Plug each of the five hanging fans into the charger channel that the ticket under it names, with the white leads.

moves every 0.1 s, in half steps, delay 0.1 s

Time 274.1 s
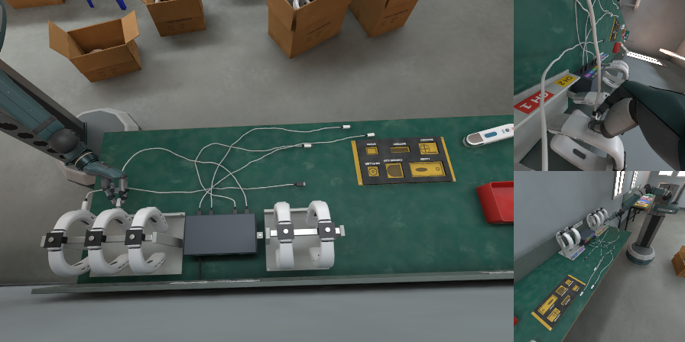C570 R383703299510548413599499511000t516536624i517557625m507545562e300617384

R500506506t502515495i502484494
R499510504t502511497i502488496
R501512502500500500500
R500510500t502512496
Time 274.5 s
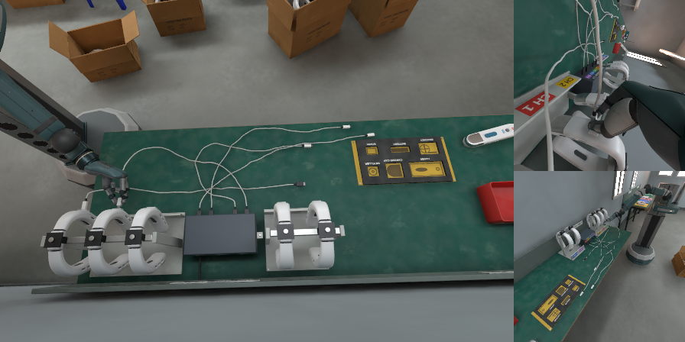C570 R382705300511548413599499512002t516535624i517557626m507545562e300617385

R499508498
R499504496
R501500496
R501498496
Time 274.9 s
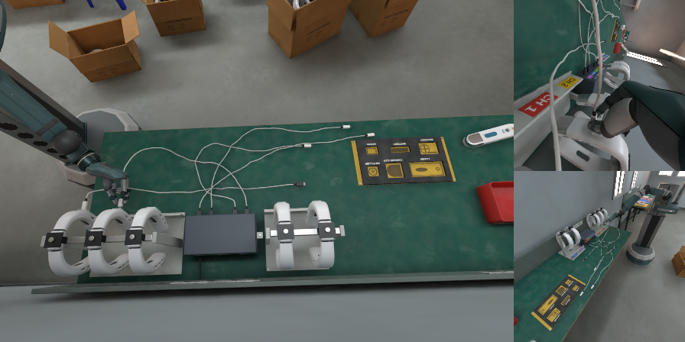C570 R382706299510548413599499511001t516535624i517558626m507545562e300619384

R501498496
R499498496
R499496498500500500500
R500496500
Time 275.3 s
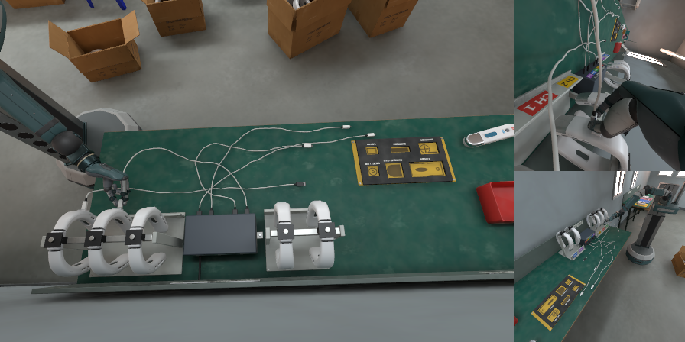C570 R382706299510548413599499511001t516535624i517558626m507545562e300619384

R500494500
R500494500
R500494500
R500494500
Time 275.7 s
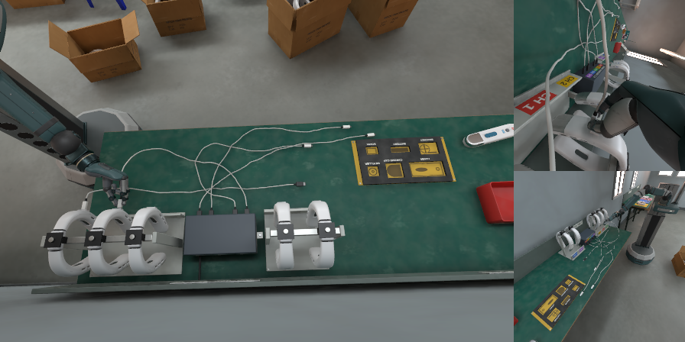C570 R383705299510548413599499511002t516535624i517558626m507545562e300618384

hold
hold
hold
hold
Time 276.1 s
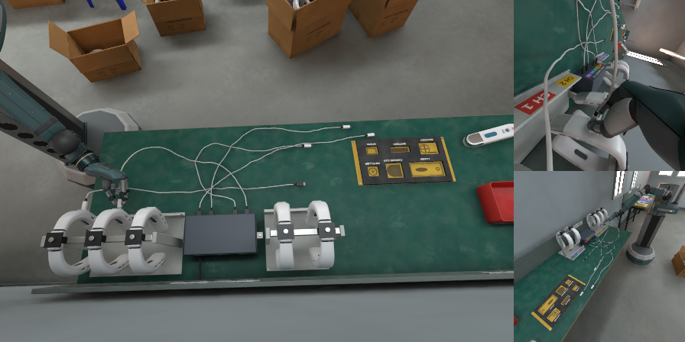C570 R383704299510549413599499511002t517535624i517558626m507545562e300618384

R499500503
R499500504
R499498509
R499498509
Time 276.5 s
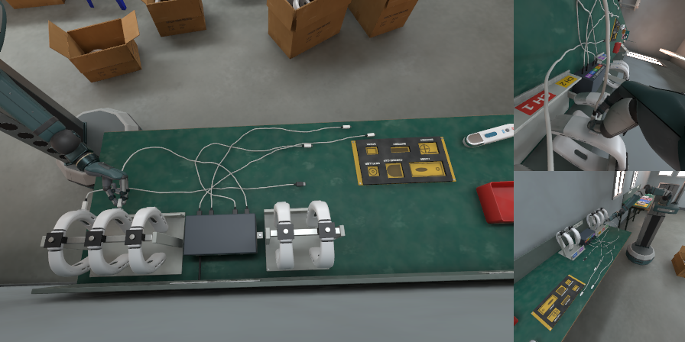C570 R383704299510548413599499511002t516535624i517558626m507545562e300618384

R499500509498498501500
R500498506496498499500
R499494504491498497500
R498492501489498497500
